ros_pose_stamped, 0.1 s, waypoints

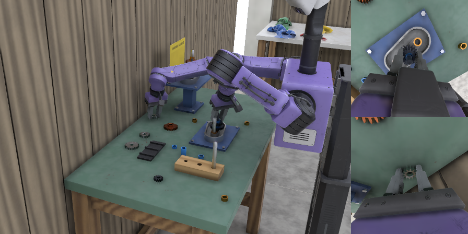R 698 -125 17, 17 -18 -97, 72 69 0, 33. L 379 -40 89, 24 -27 -93, -75 -66 0, 31. Base. Camera 96 1508 807, 26 -87 -42, -95 -30 2
right_pose: {position: {x: 0.6975, y: -0.1249, z: 0.0174}, orientation: {x: 0.388, y: 0.913, z: -0.049, w: 0.113}}
right_gripper: {position: 0.0329}
left_pose: {position: {x: 0.3785, y: -0.0403, z: 0.0893}, orientation: {x: 0.895, y: -0.405, z: 0.167, w: 0.077}}
left_gripper: {position: 0.0309}
base: {forward: 0.0000, left: 0.0000, turn_left: 0.000}

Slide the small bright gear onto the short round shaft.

right_pose: {position: {x: 0.6944, y: -0.1224, z: 0.0322}, orientation: {x: 0.391, y: 0.912, z: -0.048, w: 0.111}}
right_gripper: {position: 0.0292}
left_pose: {position: {x: 0.3787, y: -0.0402, z: 0.1052}, orientation: {x: 0.895, y: -0.406, z: 0.168, w: 0.077}}
